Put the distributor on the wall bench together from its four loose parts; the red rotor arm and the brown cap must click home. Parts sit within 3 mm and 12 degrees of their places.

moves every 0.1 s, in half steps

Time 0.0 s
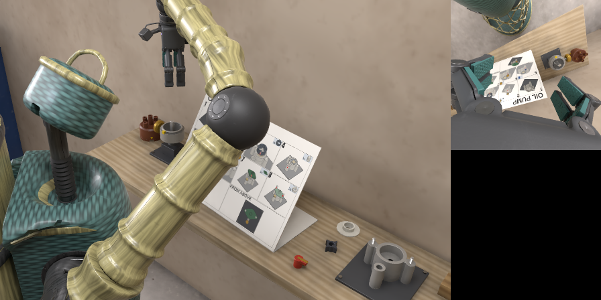C534 R472652566500600500486500599112e510619455

R500500500500500500460
R510504492500500500460
R525510479500502500460
R548522459500506500460
R568532443500508500482
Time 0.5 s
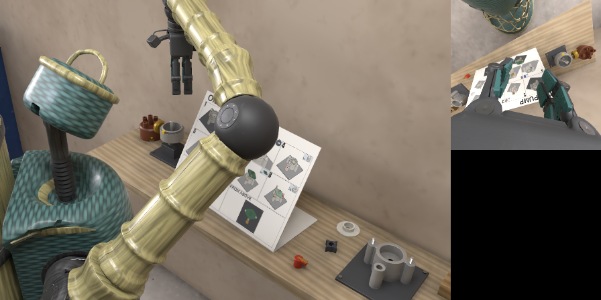C534 R480655560500600500489500599056e514621450

R583540432500508500500
R590546426500508500500
R591548424500508500500
R593546422500508500500
R593546422498508500500
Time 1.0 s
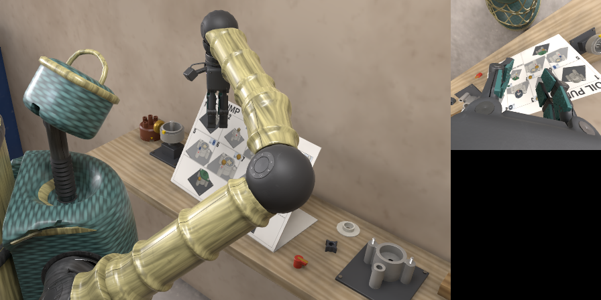C534 R504668539500600501497499600056e528631426

R593548424498508500500
R593548424498508500500
R593546424500510500500
R593546424500510498500
R591548424498508498500
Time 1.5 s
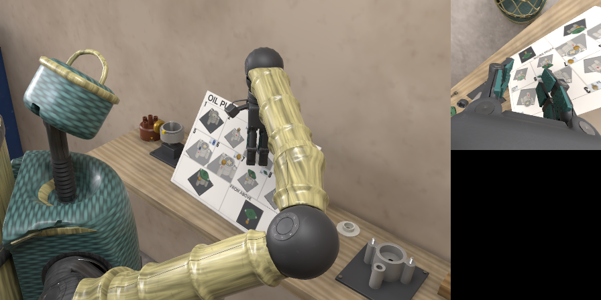C534 R529681518500600501505499600056e536644402

R593548424498508500500
R593548424498508500500
R593550433500508500500
R595554443500508498500
R597564458498508498500
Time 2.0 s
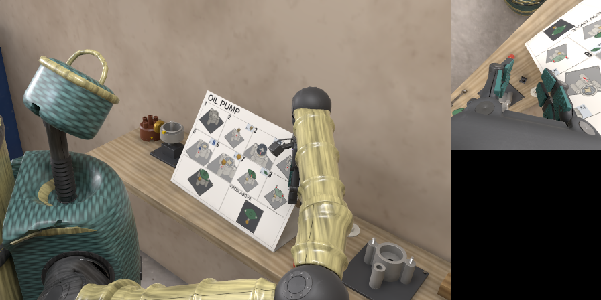C534 R555696499500600501512499599056e538658383

R596574474498508498500
R587582495498508500500
R579590511500508500500
R567592523500508498500
R554590526500506498500
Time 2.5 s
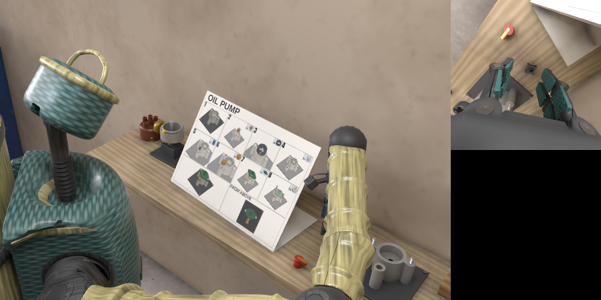C534 R577720499499600500520500598056e545670383

R538574525500504498500
R520554519
R510530510500502498500
R503512505
hold
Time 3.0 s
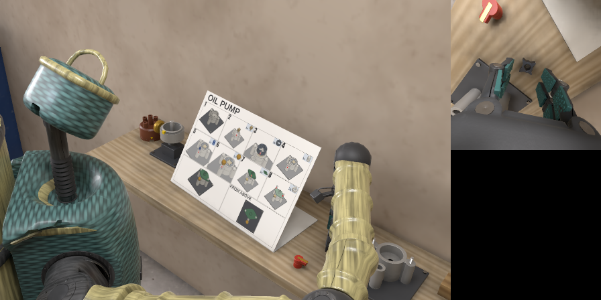C534 R581731502499600500522500598056e548676387

R500500502
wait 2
R498502502
R491514502
R487528503500500498500
R491530504
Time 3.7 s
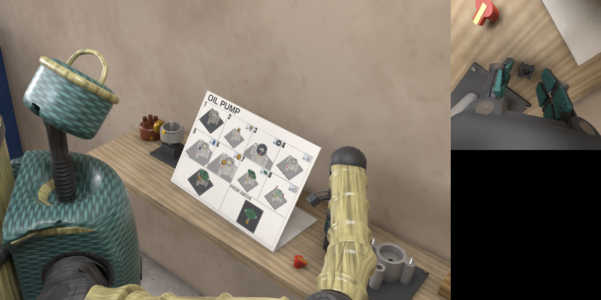C534 R579735503500600500521500598056e548677387

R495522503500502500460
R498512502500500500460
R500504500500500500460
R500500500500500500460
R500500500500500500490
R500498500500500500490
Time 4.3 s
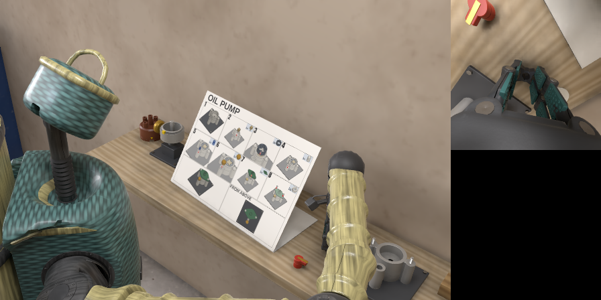C534 R579737503500600500522500598029e549678387

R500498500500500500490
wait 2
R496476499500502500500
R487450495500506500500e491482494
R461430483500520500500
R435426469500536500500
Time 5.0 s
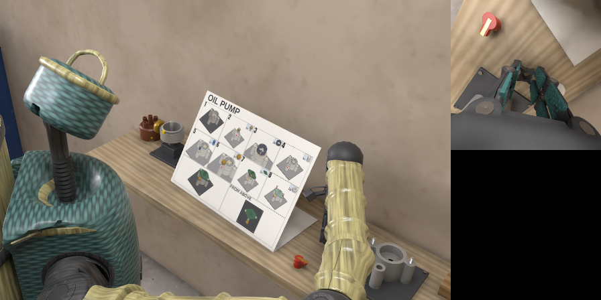C534 R575728501501600500529500596030e546674385

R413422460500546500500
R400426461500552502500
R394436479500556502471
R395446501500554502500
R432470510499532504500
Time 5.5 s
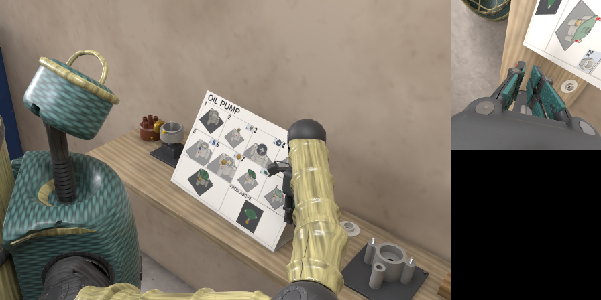C534 R549709495502600500570499572005e535657376

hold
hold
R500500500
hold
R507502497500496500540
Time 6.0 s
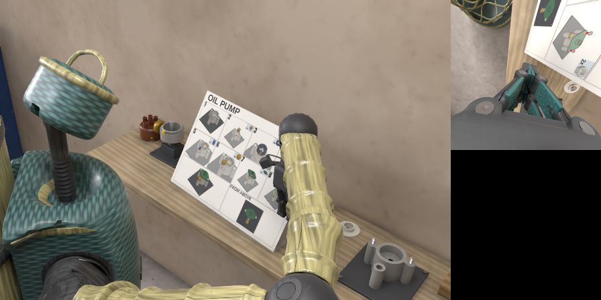C534 R546708496500600500573500569000e534656376

R521504486500488500540
R539510480500478500540
R557522482500464500540
R570536491500452500519
R576546500498446500500
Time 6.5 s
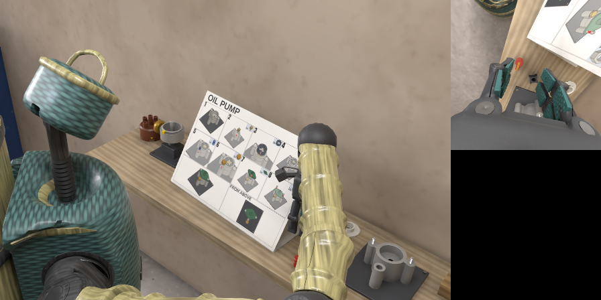C534 R559713492499600500552500585057e537663374

R572554508498446498500
R557562511500456498500
R539560509500468498500
R525548506500480498500
R515532505500488498500
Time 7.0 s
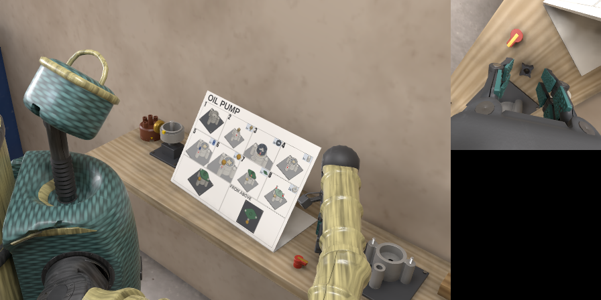C534 R572728493500600500518500598056e544674377

R505516503
R502504500500498500500
hold
hold
R498500502
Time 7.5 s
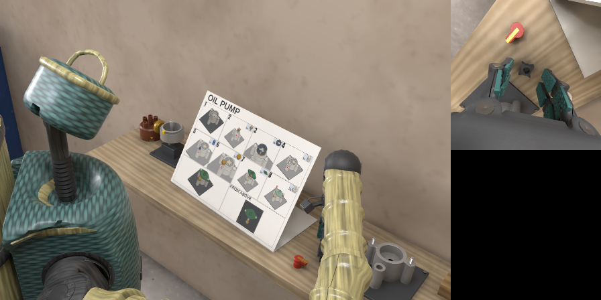C534 R574730493500600500515500599056e544676377

hold
hold
hold
R500514500
R500530500e506520499
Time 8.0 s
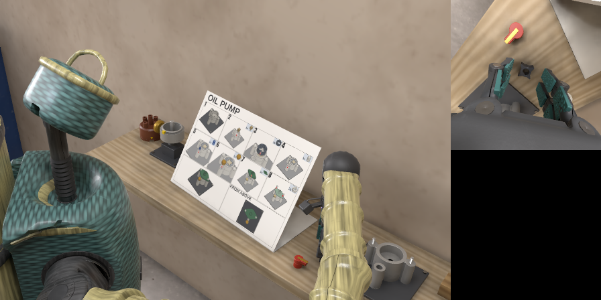C534 R573732493500600500515500599056e544676377

R500532500
R500524500500500500460
R500512502500500500460
R500506502500500500460
R500502500500500500464
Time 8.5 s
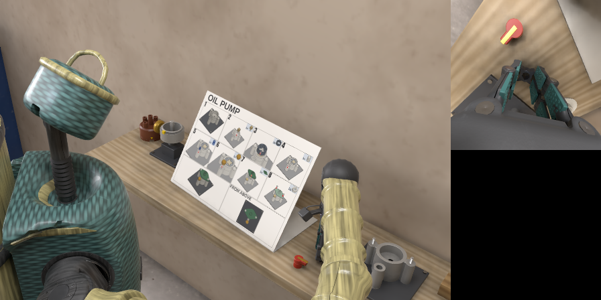C534 R573737493500600500515500599029e545679377

hold
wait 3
R498480502500502500500
R494456501500506500500
R473430500500516500500
R449418497500530500500
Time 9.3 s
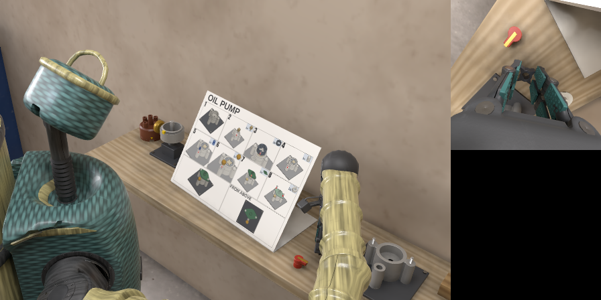C534 R571729493500600500521500598029e543674376

R429412497500542500500
R416416502500550500500e470440495
R408424517500556502500
R405430532500558502500
R407438551500560502500
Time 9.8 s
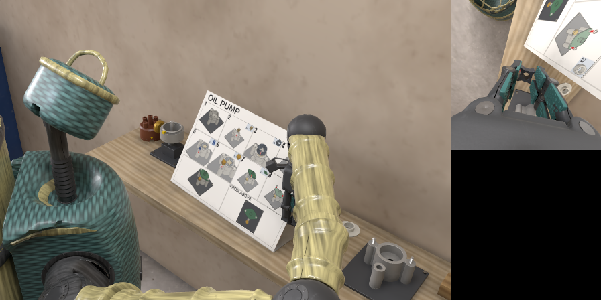C534 R549707497501600500563499577029e535657377

R410446564500560502500
R411452570500560502500
R410452572500560502500
R418456566502554500500
R432464557502546500500
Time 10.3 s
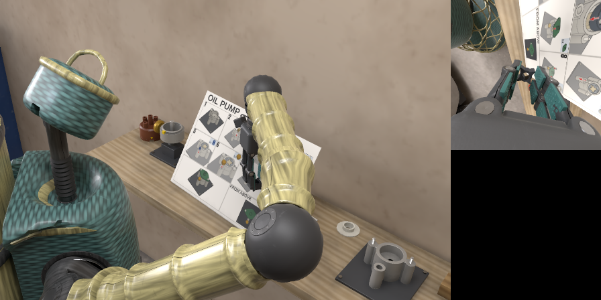C534 R525693514501600499595500533029e526635395

R452474543502536502500
R469482530500524502500
R484492515500512500500
hold
hold
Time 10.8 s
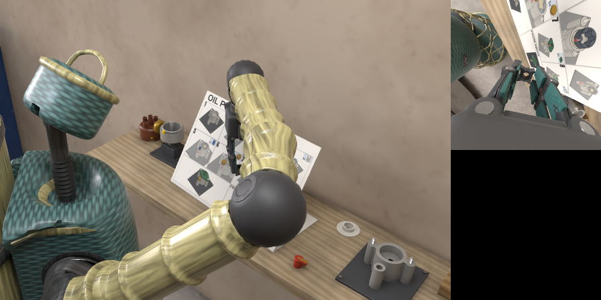C534 R517689521500600500599500513029e521627401

hold
B500500501
B500500507
B500500520
R500500502 B500500534
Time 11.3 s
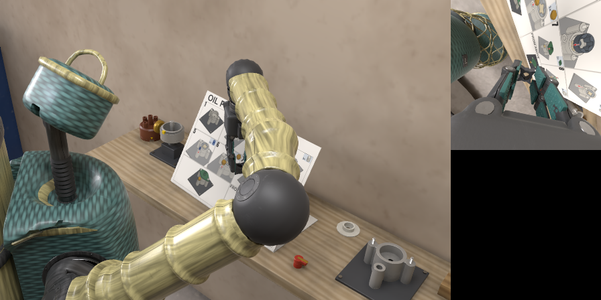C534 R516689524500600500599500516029e523627404

R499500504 B500500547
B500500558
R500500502500498500500 B500500566
B500500571
R498500502 B500500573
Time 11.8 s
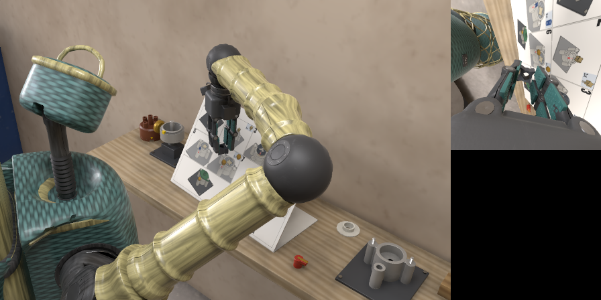C534 R503689548500600500592500538029e537627432

B500500572
B500500569
B500500562
B500500552
R500498498 B500500541
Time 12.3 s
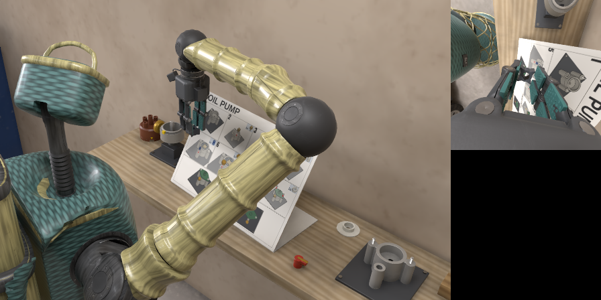C534 R483689569500600500580500560029e543627466

B500500529
B500500514
R502500498
hold
hold
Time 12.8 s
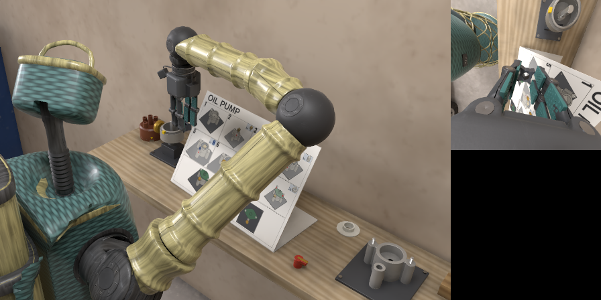C534 R479689573500600500577500564029e544627473

R500500500500502500500
hold
hold
hold
R493500515500506500500
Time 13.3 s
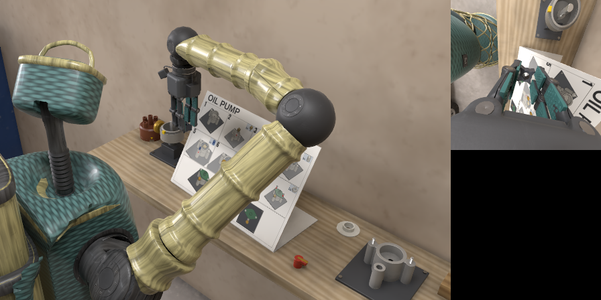C534 R479689573500600500577500563029e544627472

R487498532500514500500
R479500551500522500500
R472500561500528500500
R471500567500530500500
R470502571500532500500
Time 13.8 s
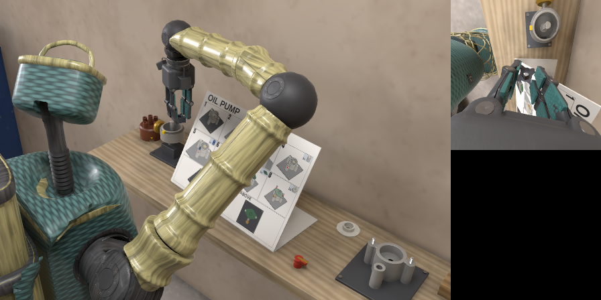C534 R473689587500600499589501545029e535623485

R470504571502532500500
R470506569502532498500
R473508566502530498500
R474514560502528500500
R479524549500522500500
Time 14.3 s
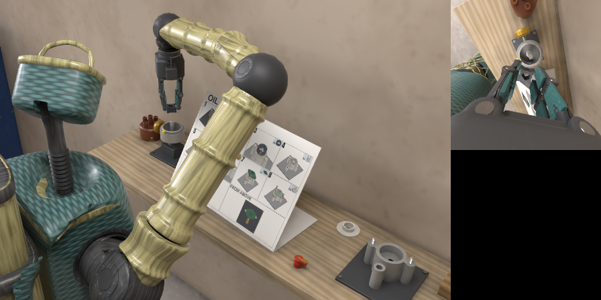C534 R466691605500600499598500518029e522621500

R484532537500516500500
R491530523502510500500
R495524511502506500500
R497514503
hold
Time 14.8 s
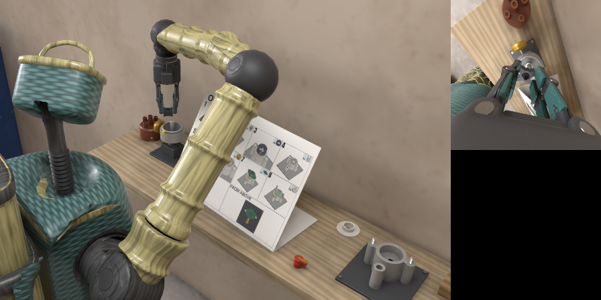C534 R463698611500600500600500509029e519622506

hold
hold
R500500500
hold
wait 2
R507506497
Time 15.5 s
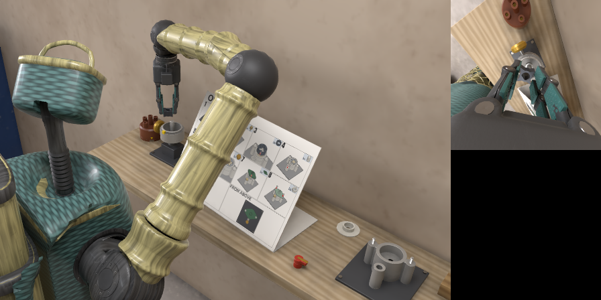C534 R463698611500600500600500509029e519622506

R511514496500502500500
R515518495
R513516495500502500500
R507514495
R502512498
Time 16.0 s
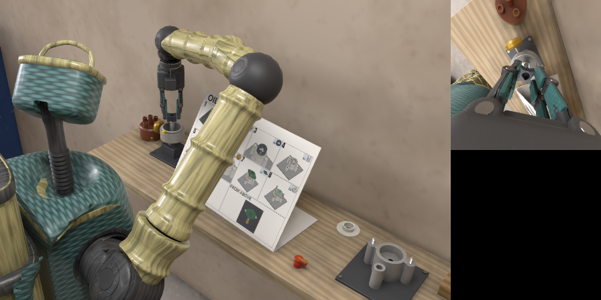C534 R466703610500600500600500507029e521623505

R500514500
R500516500
R500522500
R500528500
R500530500
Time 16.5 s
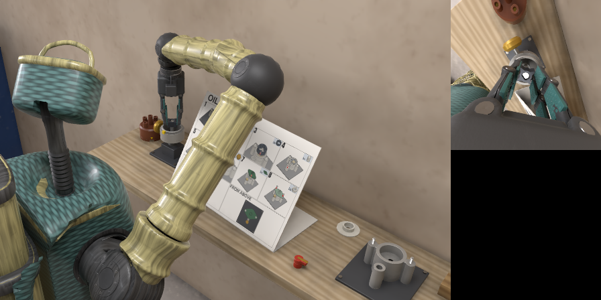C534 R466708610500600500600500507029e522625507

R500528500
R500518500
R500508500
hold
hold
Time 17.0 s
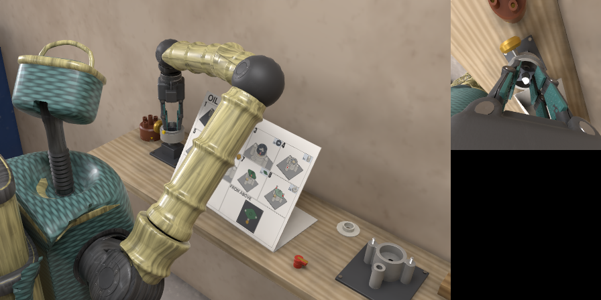C534 R466712610500600500600500507029e523626508

R500502500500500500515
hold
hold
hold
hold
hold
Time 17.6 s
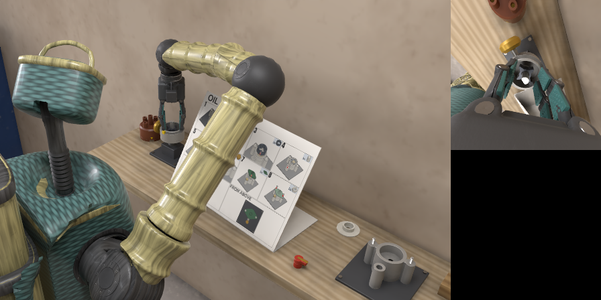C534 R467712610500600500600500507044e523626508

R498500500
hold
hold
hold
R500476500
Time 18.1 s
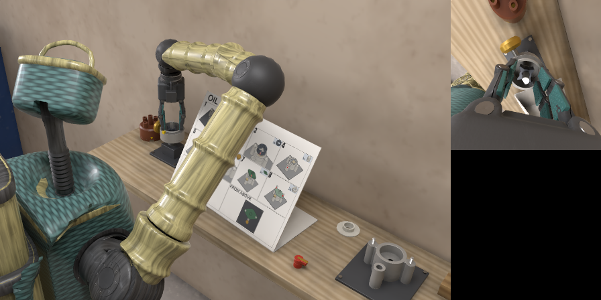C534 R466712610500600500600500507044e523626508

R501448494500500500512
R507422471500498500500e499472457
R516410446500494500500e509466432
R525406424500492500500
R536412412500492500500
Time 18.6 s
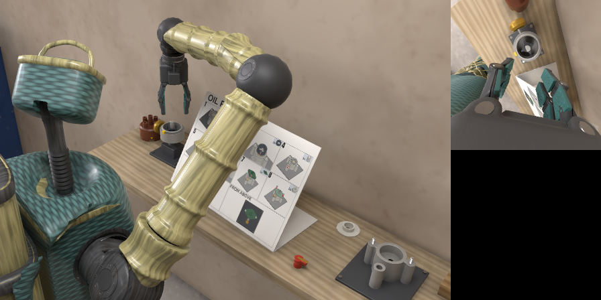C534 R470690597500600500599500512056e525619494

R553422409498492500500
R571432411498492500500
R588444419498494500500
R600452426498496500500
R607458432498496500500
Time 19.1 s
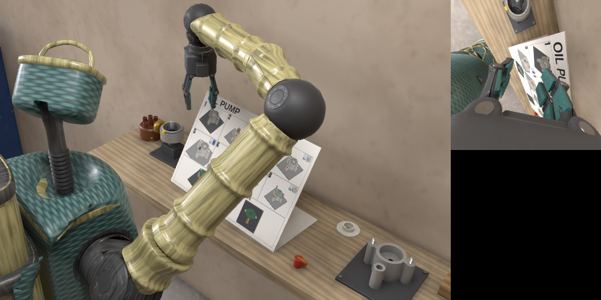C534 R492673574500600501598500517056e537619466

R612466437498496500500
R618476440
R621484443498496500500
R625492446
R627496446498498498500
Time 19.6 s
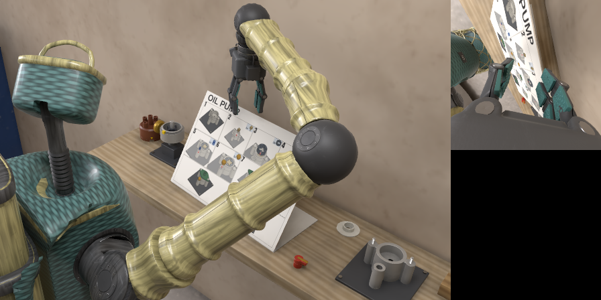C534 R525668558499600500598501521056e549629444

R624498448498496498500
R624498448
R626498450498498500500
R626500448498498500500
R624502448498496498500
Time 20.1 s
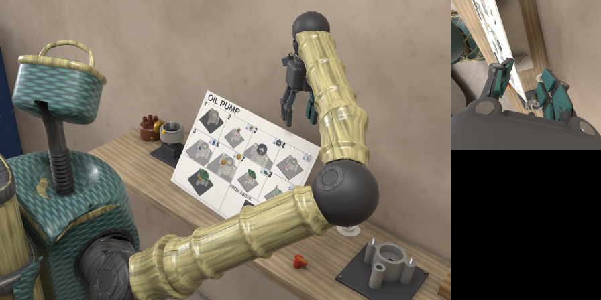C534 R558667543499600500597501524056e557640429

R622506447
R618522446e506524454
R608544446e507526452
R578578452498502498500
R551610462500506498500
